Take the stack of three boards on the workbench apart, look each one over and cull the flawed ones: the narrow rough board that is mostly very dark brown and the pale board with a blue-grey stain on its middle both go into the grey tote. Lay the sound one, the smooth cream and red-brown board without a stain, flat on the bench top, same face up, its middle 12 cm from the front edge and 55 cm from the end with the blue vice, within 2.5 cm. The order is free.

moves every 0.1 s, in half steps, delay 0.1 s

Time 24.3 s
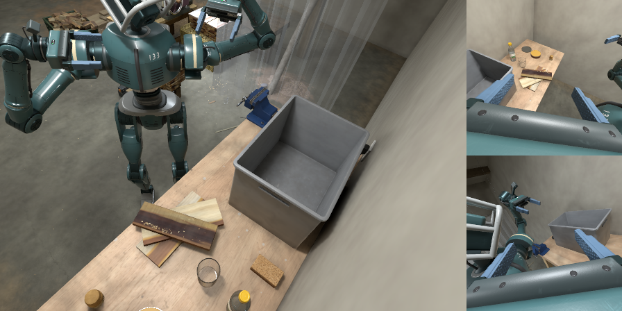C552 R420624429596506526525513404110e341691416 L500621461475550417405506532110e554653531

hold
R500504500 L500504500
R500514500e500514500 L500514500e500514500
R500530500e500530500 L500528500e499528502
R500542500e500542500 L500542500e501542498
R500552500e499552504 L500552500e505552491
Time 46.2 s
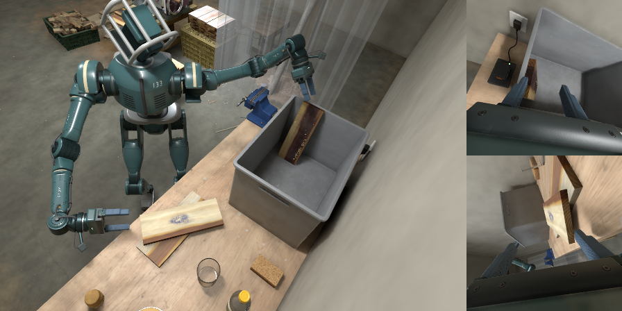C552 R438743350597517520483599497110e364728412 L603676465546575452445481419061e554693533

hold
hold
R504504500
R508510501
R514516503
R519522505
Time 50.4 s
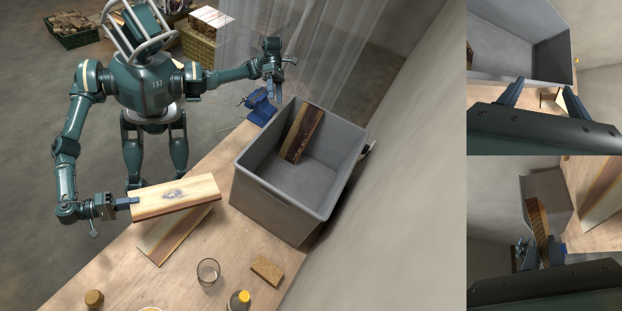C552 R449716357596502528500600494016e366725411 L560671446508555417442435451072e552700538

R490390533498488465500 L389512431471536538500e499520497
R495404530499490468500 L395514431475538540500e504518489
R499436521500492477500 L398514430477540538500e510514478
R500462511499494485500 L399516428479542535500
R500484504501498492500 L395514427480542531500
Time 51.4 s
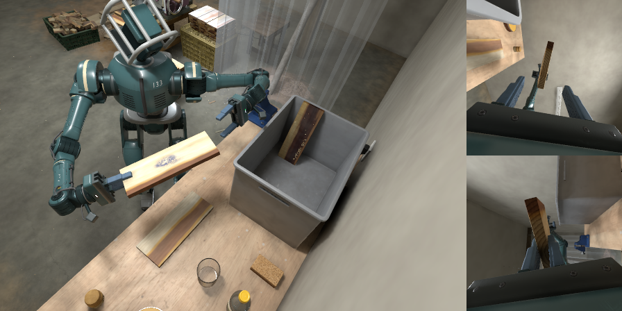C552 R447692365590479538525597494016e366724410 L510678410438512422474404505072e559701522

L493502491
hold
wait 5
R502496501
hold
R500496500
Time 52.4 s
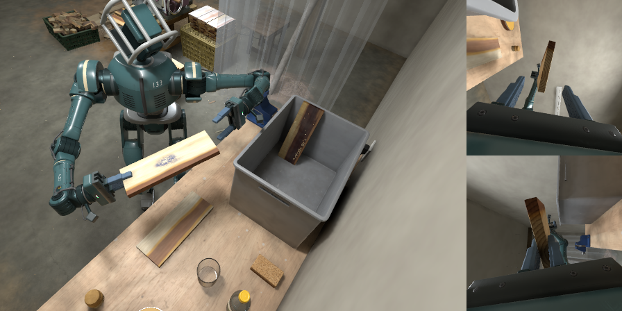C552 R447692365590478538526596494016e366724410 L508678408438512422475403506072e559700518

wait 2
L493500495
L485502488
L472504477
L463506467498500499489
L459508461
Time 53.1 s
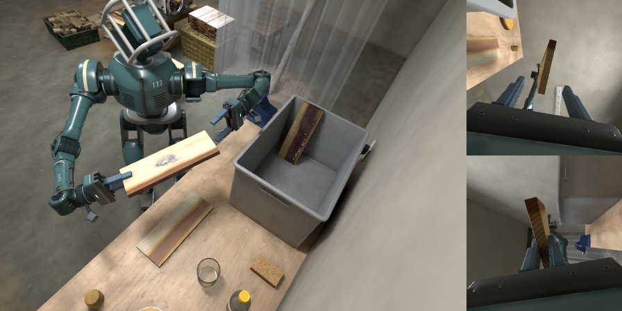C552 R447692365590479538526597494016e366724410 L506678406438512422475403506072e560699515

L460508459500500500483
L466508464
L473506469500500500494
L484502481
R499496502 L491500490
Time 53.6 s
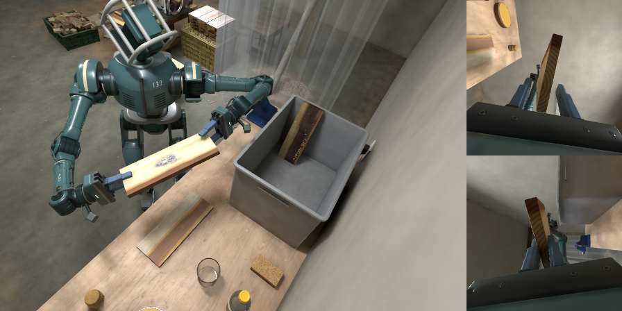C552 R447692365590479538526597494016e366724410 L496680396438512422474404506046e561697503

L497500497
hold
L500500500
L500500500500500500460
L500500500500500500460
L500500500500500500460
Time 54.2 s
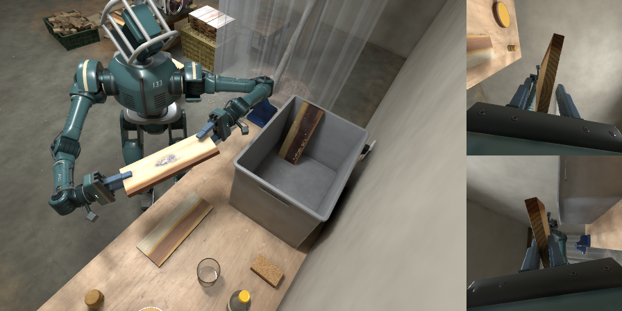C552 R447691365590479538526597494016e366724410 L495681394438512422474404506046e561697501

L499500502500500500463
hold
hold
hold
L500500500
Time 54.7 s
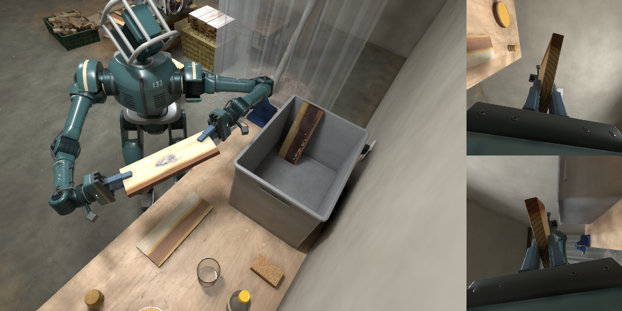C552 R447691365590479538525597494016e366724410 L495681394438512422474404506016e561697501

hold
hold
R500498500500500500534
hold
hold
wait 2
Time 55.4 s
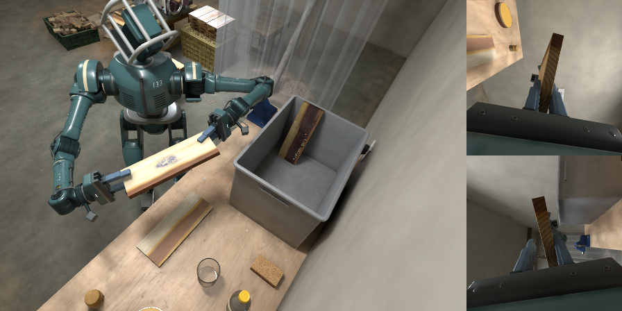C552 R447691365590479538525597494038e366724410 L495682394438514422473404505016e561697501

hold
hold
hold
R496502499500500500505
R491502497
R476506491500500500518
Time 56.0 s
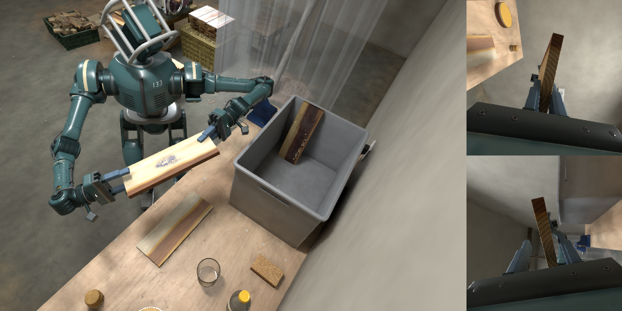C552 R447691365590479538525597494051e366724410 L495681394438513422473404505016e561697501

R457510484
R437514474500500500519 L500492500
R422518469 L502486501
R426518470500500500511 L513470500497500501500
R447514481 L532454501
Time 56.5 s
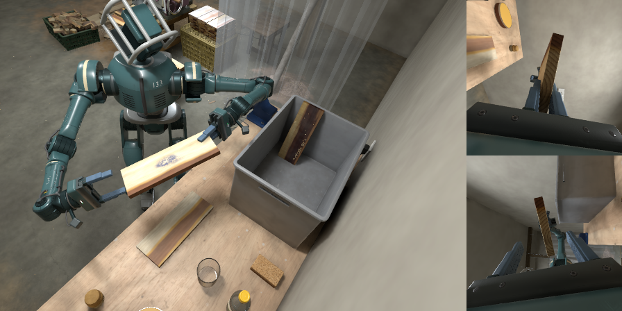C552 R434695359590479538525597494083e363721410 L495680394438513422473404505016e561697501

R472508490 L557440502497498501500
L580436502498496499500
L593436502501492498500
L596438506501490498500
L595436510501488496500
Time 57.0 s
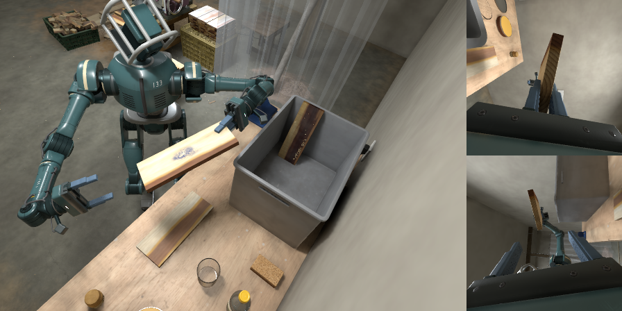C552 R427697356590479538525597494088e362719409 L511667395440518422469405502016e561695500

L593436513501488496500e497480490
L595436514502488494500e497478490
L596436517502488494500
L596440517502486494500
L596442518502486494500
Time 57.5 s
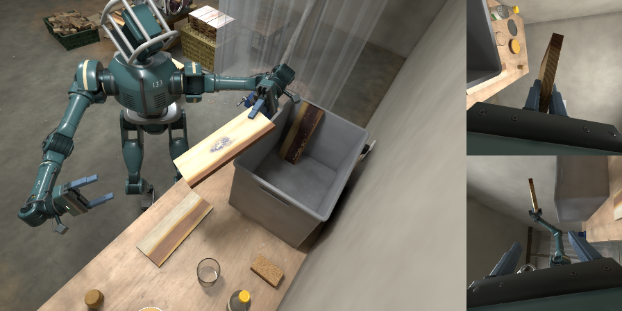C552 R427697356590479538525597494088e362719409 L537651398450527418462408494016e560690497

L598448524503484491500
L602456529504482489500
L605466535503478486500
L608474538504476484500
L608482542506476483500
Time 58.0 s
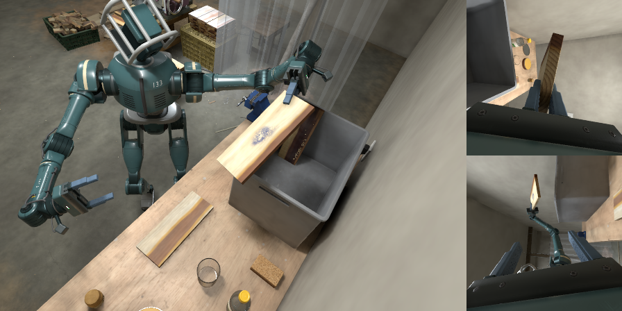C552 R427697356590479538525597494088e362719409 L563639406466537414453414481016e558680490

L609490545506476483500
L608498549507476481500
L608504553508474479500
L606508554508474477500
L603514555508474477500
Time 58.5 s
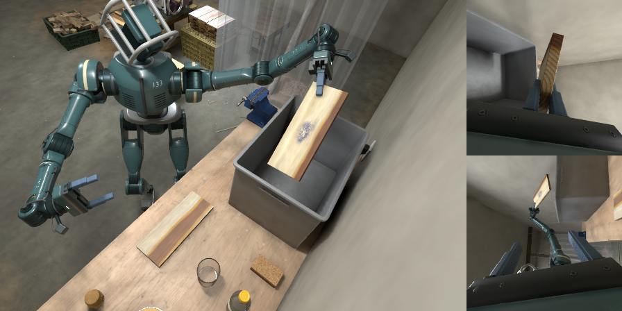C552 R427697356590479538525597494088e362719409 L592638418493549413445426462016e554669489

L583530546514478480500
L553554530525486486500
L532572518531492490500
R498500499 L524578515534494494500
L527580519534496494500
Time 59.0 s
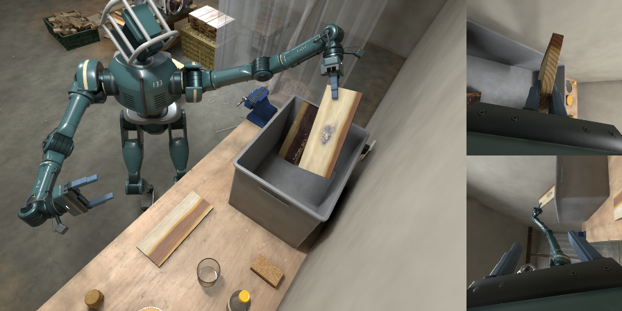C552 R427697356590479538525597494088e362719409 L610649429515565425442445440016e553667491

L528580521534496494500
L536586524534496495500
L543588529534496495500
L546590532532496495500
L548590531527496495500
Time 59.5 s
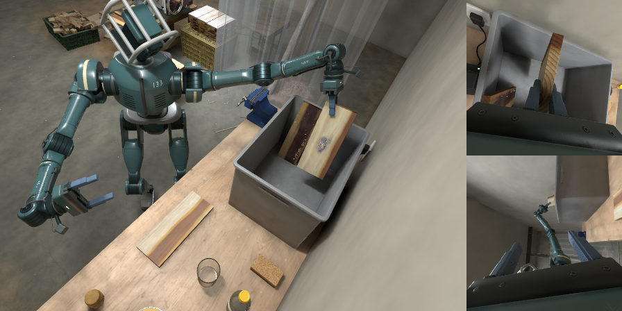C552 R427697356590479538525597494088e362719409 L619672435521585452443471423016e555672489

L542584526520496497500
L527570519513498499500
L513550511506500500500e510524519
L504534506502500501500
L501520503
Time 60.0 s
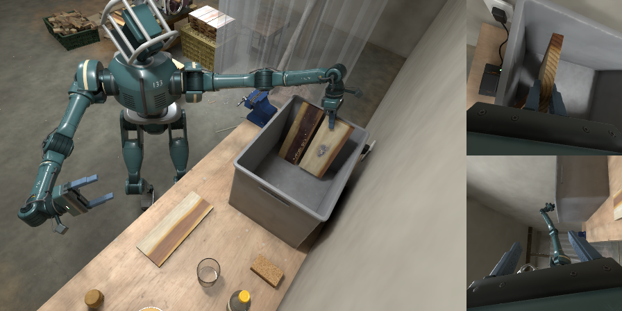C552 R427697356590479538525597494088e362719409 L628693441524592468444487418016e558679491

L500512500501500498500
L500504500
hold
hold
hold
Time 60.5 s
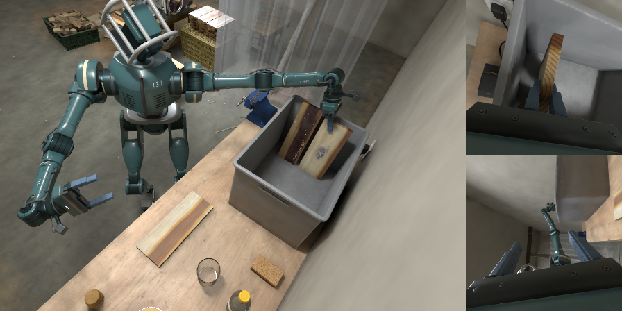C552 R427697356590479538525597494088e362719409 L628696441525592469444487418016e559682493

hold
hold
hold
R500502500
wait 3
R498500499 L500500500503500499526
hold
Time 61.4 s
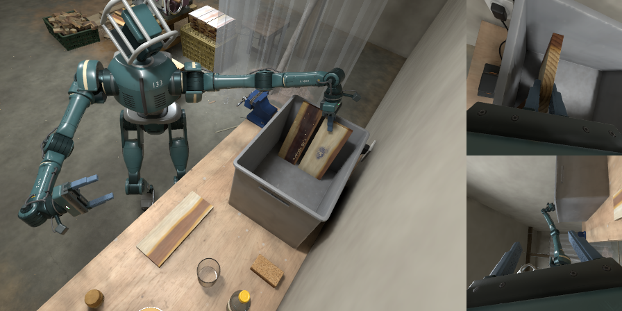C552 R427697356590479538525597494088e362719409 L628696441525592469444487418016e559682493

hold
hold
hold
hold
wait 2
R511510498494502504479 L501500503
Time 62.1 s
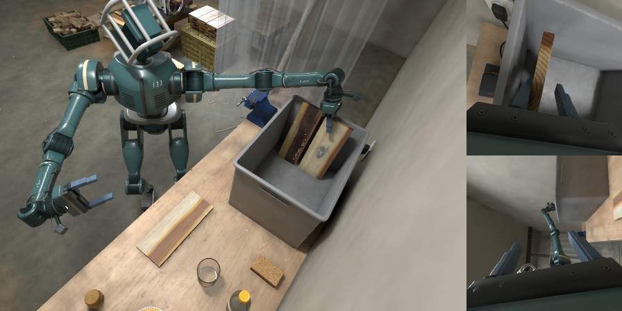C552 R427697356590479538525597494088e362719409 L628696441525592470444488418042e559682493

R524522494486504510481 L502496507
R540538491473508520500 L505490515
R554550488464510529497 L507482522498500499500
R561560484458510533500 L505468525497500497500
R562562482455508535500 L502458529496498494500
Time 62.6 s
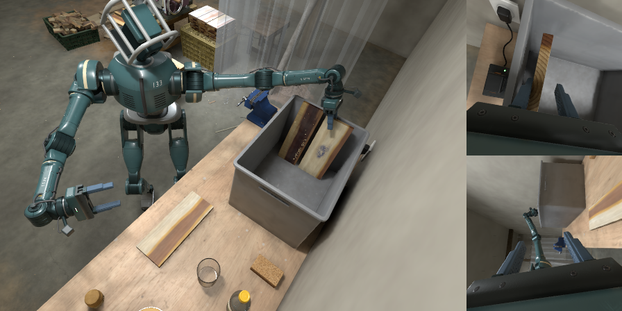C552 R436706354594502535508596472072e365715408 L629693444526591469444488418042e559681493

R560564482454506536500 L496448522496498492500
R558560481454504536505 L495444513496498492514
R556558482453500536500 L498444506495500492500
R550554480453498536500 L503450503494500493516
R544548480453496536500 L504460501496500494500
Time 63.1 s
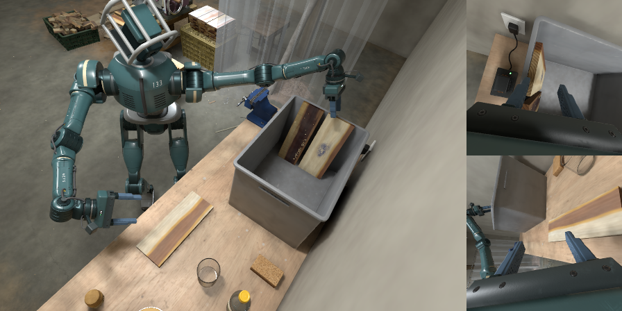C552 R451722350587544522480573435077e374709407 L629680449532588465444488418058e558677495

R539544480453496536500 L503472499
R535540481453494534500 L501488498499498497500
R531532480453492534500
R525530479454490536500 L501502503500500500500
R520532480455490535500
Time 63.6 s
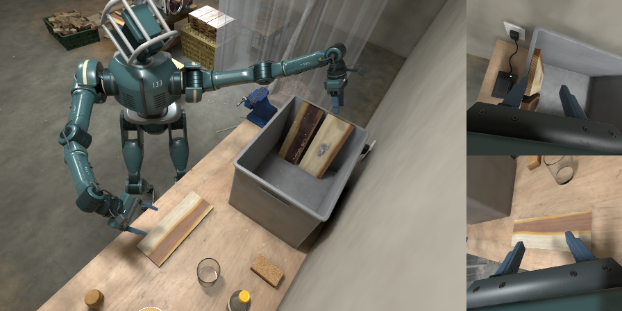C552 R460732344567574501468531410077e383703407 L629675449535587464444488418060e556673493

R515550482463490531500
R509562486472492524500
R507552492484496513500 L501500498
R501534496
R500514500499500502500
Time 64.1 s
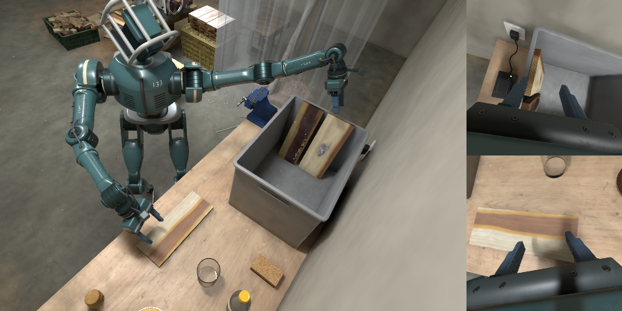C552 R463744341551585485471500404077e388704408 L630675449534587464444488418060e556672493

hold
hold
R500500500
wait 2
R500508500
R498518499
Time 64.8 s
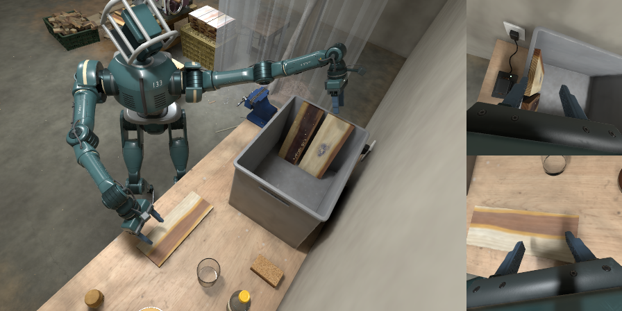C552 R463745341551585485471500404077e388704408 L630675449534587464444488418060e556672493

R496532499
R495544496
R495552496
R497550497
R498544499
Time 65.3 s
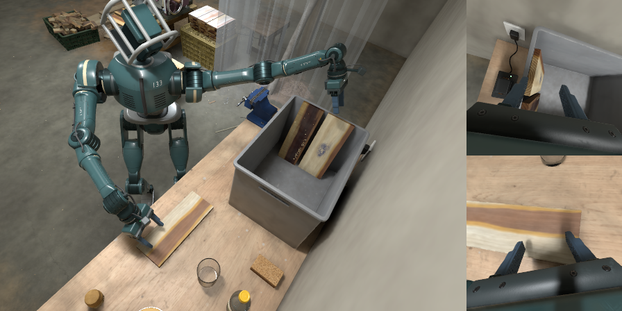C552 R462754340551585485471500404077e389709409 L630675449534587464444488418060e556672493

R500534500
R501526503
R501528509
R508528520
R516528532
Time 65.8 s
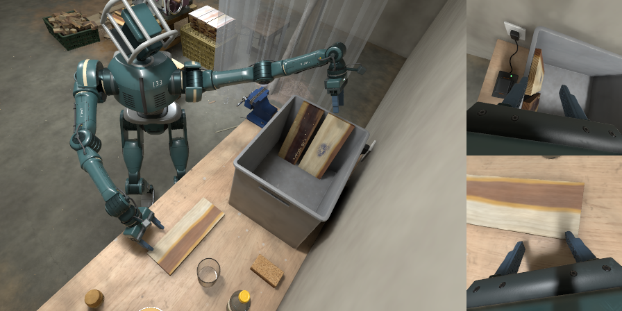C552 R462759340551584482471497404077e388712409 L629675449534587464444488418060e556672493

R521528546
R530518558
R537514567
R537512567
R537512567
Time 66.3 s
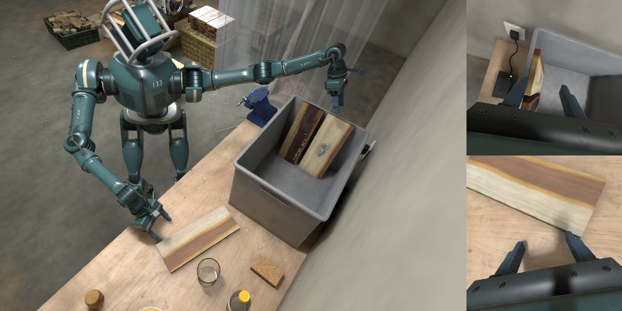C552 R469761351551584482471497404077e382715408 L630675449534587464444488418060e556672493

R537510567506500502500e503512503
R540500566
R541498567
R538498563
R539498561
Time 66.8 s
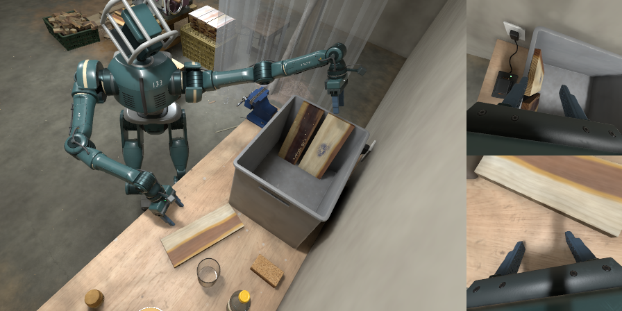C552 R479763368551585484471499404077e382717409 L630675449534587464444488418060e556672493

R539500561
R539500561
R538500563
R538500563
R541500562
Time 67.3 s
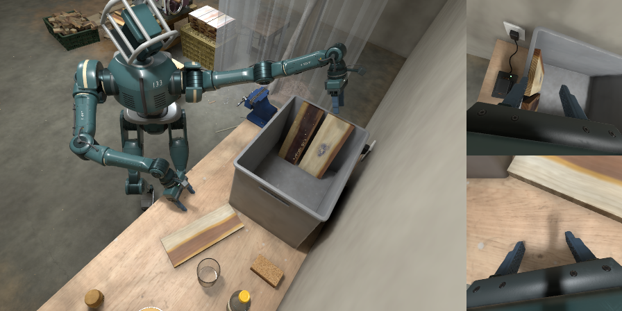C552 R489763385551585485471500404077e387717410 L630675449534587464444488418060e556672493

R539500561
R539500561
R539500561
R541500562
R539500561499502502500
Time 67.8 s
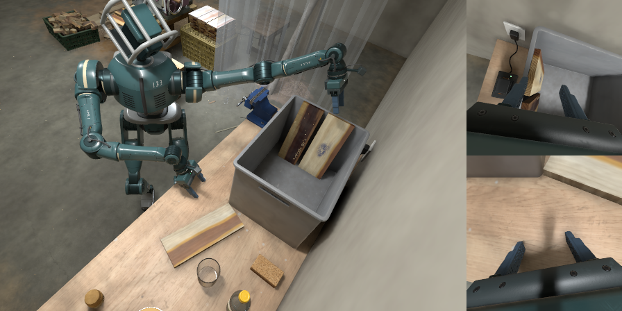C552 R499762401551584485472500404077e395717412 L629675449534587464444488418060e556672493

R537500556
R534498551500500500500
R526500539
R519502530
R510502519
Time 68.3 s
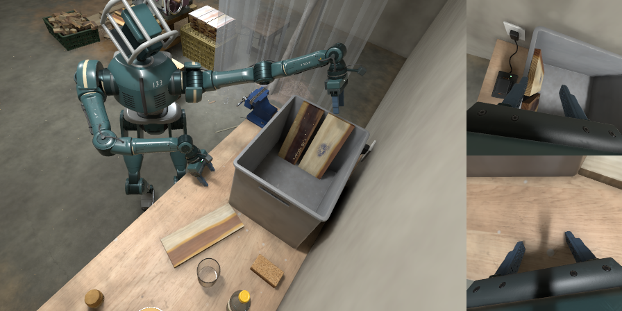C552 R508762415551585484471500404077e405717416 L630675449534587464444488418060e556672493

R508500512
hold
hold
hold
R493486495500500500493
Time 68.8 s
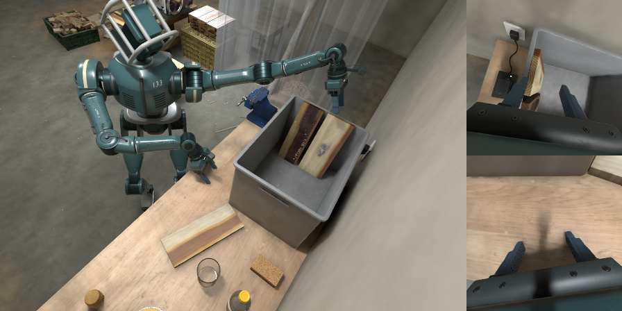C552 R510763418551585484471500404077e407717417 L630675449534587464444488418060e556672493

R486470486
R474444471500500500503
R465422457499500497519
R457406448
R454402440501502498517
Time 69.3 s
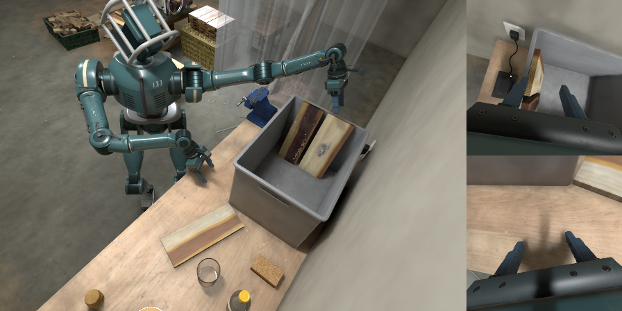C552 R505752413551584484471499404082e402712414 L630675449534587464444488418060e556672493

R452404433501504496500
R452410427501506496512
R455428413503512492500
R465452399506518489500
R479496390509526486500 L500500500
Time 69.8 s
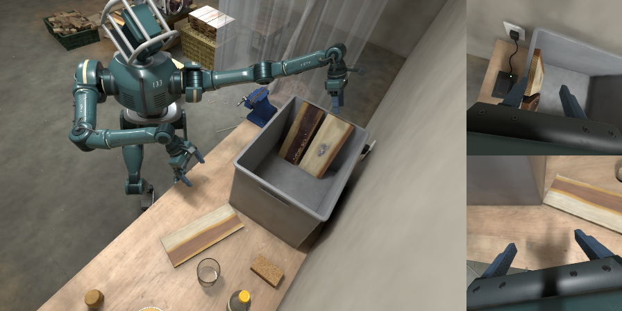C552 R493728394554582482466502406110e390701409 L629675449534587464444488418060e556672493

R491532386512534485500
R500546379505540487500
R502540375495542490500
R502528373483542494500
R501524377475542499500
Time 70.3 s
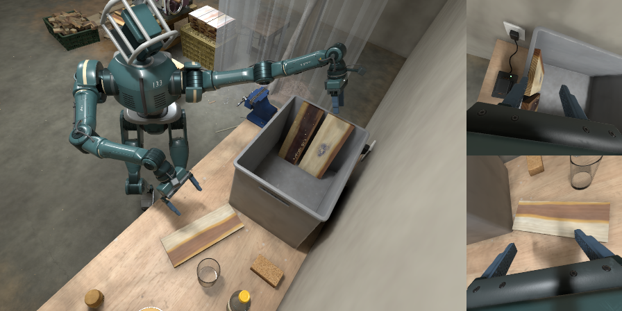C552 R491733363556577470441512420110e392705409 L629675449534587464444488418060e556672493

R502534403478534502500
R502548437483524505500
R501544468490512503500
R502530490
R501514498
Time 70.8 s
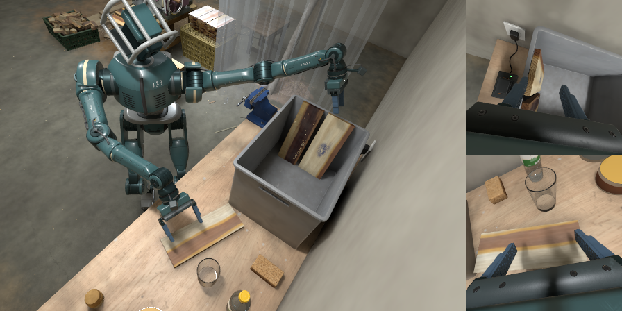C552 R491742342545571446422500437110e404706414 L630675449534587464444488418060e556672493

hold
hold
hold
R502506501
R502516501
R499530502
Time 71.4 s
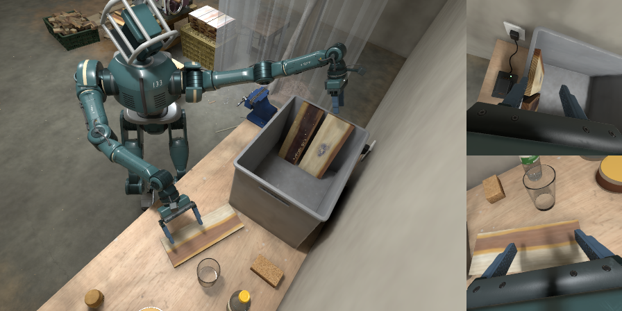C552 R491744341545571445422500437110e404707414 L629675449534587464444488418060e556672493

R499540502
R499546502
R499546502
R498542499
R500536500
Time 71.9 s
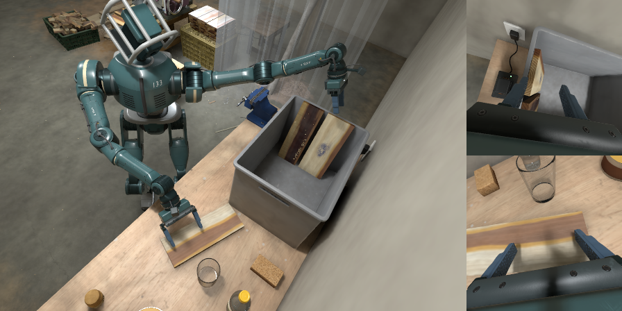C552 R491754342545571445422500437110e404712415 L630675449534587464444488418060e556672493

R500528500
R499522502
R499526502
R499528502
hold
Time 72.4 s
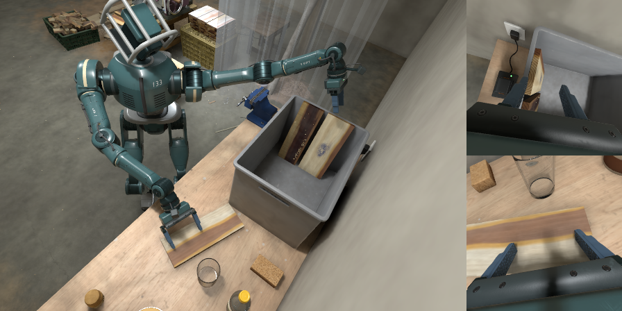C552 R491758342545569444423499437110e405714416 L629674449534587464444488418060e556672493

hold
hold
R494528500
R489528502506498502500
R481528506506494502500
R471528510506490502500
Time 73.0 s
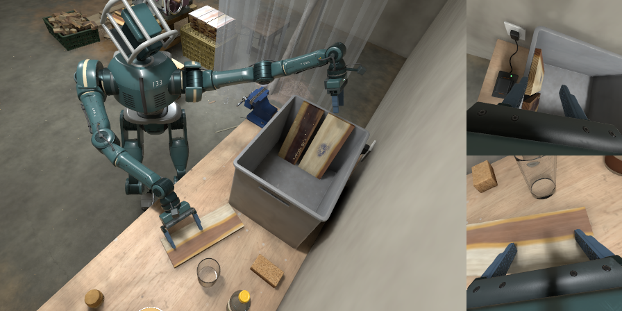C552 R491758342546568444423499436110e404715415 L629675449534587464444488418060e556673493

R460528517507482505500
R449526522507474505500
R443526528505470504500
R443526534505468504500
R447524544506466502500
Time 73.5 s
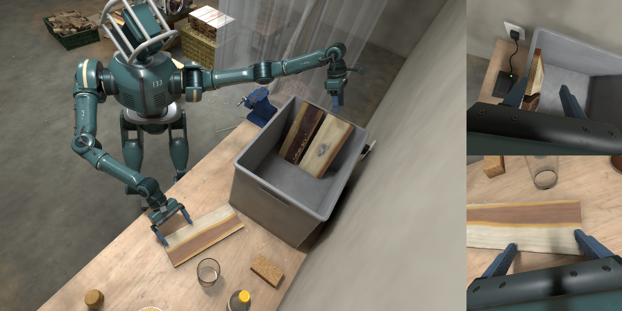C552 R483758346554569452434499425110e385718410 L629675449534587464444488418060e556672493

R453522551508466501500
R461520554508470501500
R470510546507474498500
R480498535503482499500
R488498521503490499500
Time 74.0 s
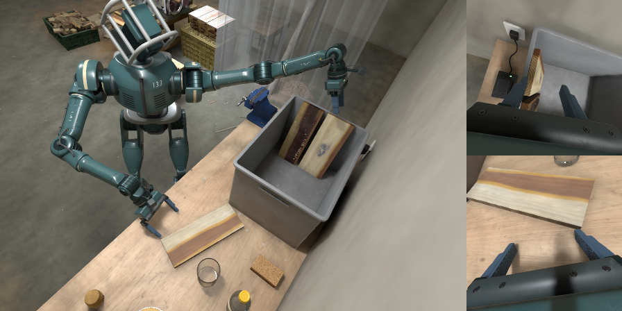C552 R470761358565570470459499409110e367721409 L629675448534587464444488418060e556672493

R497500509
R499502502502498501500
hold
hold
R497490501 L490500486500502500503
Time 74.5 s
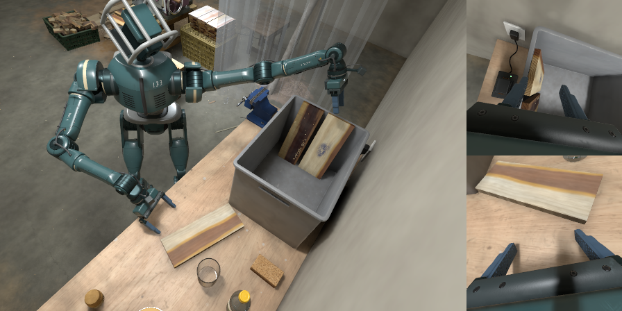C552 R469761361566571474464500407110e365722409 L629675449534587464444488418060e556672493

R493478502500502500479 L478498466501502498508
R479452494501504503500 L459496438500504496500
R463432484505508508460 L442494415500508494507
R441424459511516517461 L430494401500510494500
R424434435515524523460 L424496395498510493506
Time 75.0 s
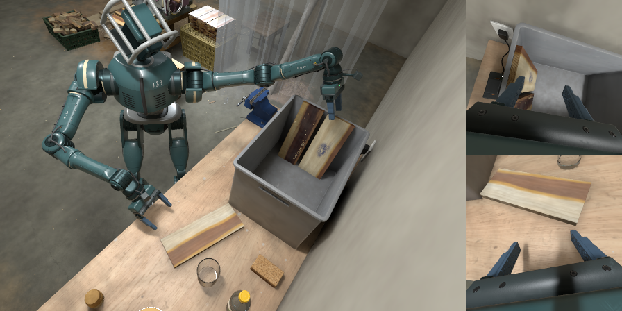C552 R464752359563573473461501408091e362716408 L622674437536586463441490420075e557676492

R415456413515528523460 L421498392499510491500
R422478405513526522460 L418498393501510492506
R435494410512522519460 L416498394502510490500e486484463
R451502424509518516460 L415502396502508490507
R470506448505512510460 L413504402504508489500
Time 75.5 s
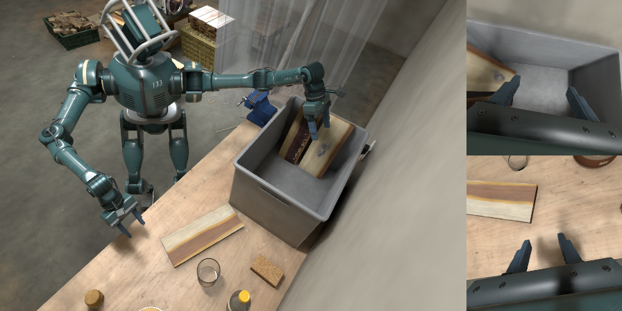C552 R445742338542586472441502419046e368704406 L601674409539583460434495425087e555675484

R483506470500508506463 L411506401504508489506
R492504486499504504500 L410506405504508489500
L406508408505508487507
L403512411506506485500
L402516414508506484503
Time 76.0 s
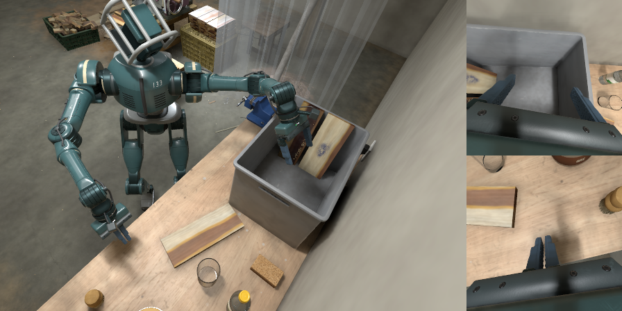C552 R440743331535589471436500423001e375702406 L577675384545580461429506430107e548671469

L400518418508504484500
L399522422508504484500
L397524428511504483500
L396530429511502483500
L395536431510502485500
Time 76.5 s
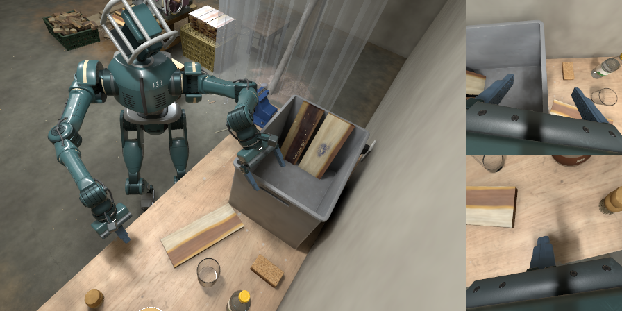C552 R440743331535589470436500423000e375702406 L551681362555576465428522434110e532668450

L397544432510504489500
L400556435509504493500
L406568437507506498500
L416586443504508508500
L433604452500508517500
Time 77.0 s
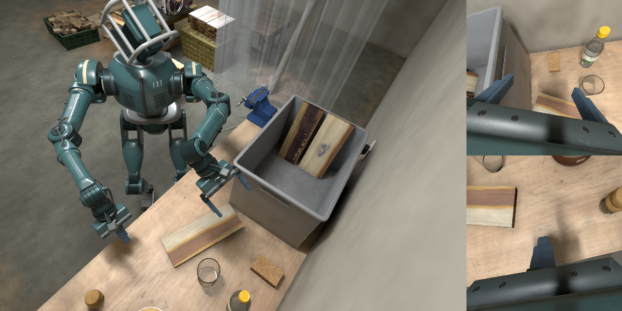C552 R440743331535589470436500423000e375702406 L527692347561573470429534438110e507673432

L455620466497508526500
L474630478492510533500
L494634483491510537500
L502632484491508535500
L506614483495506526500
